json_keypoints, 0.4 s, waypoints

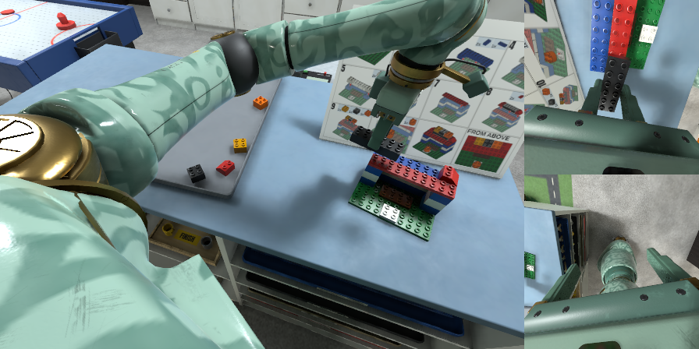R 340 -323 296, 0 0 -100, -63 -78 0, 110. L 591 178 124, -1 0 -100, -98 -19 1, 30. Base. Head 50 51. Camera 191 58 444, 41 48 -78, 76 -65 0
{"right": {"points": [339.6, -322.6, 415.6, 380.5, -272.2, 295.6, 298.6, -373.1, 295.7]}, "left": {"points": [591.7, 177.9, 244.1, 565.9, 173.3, 124.3, 615.4, 183.2, 123.9]}, "base": [0.0, 0.0, 0.000], "head": [0.866, 0.893]}

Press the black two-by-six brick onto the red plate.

{"right": {"points": [339.4, -322.8, 415.9, 380.3, -272.2, 295.9, 298.4, -373.1, 295.8]}, "left": {"points": [635.7, 112.7, 240.9, 626.0, 109.6, 120.9, 645.8, 115.1, 120.9]}}
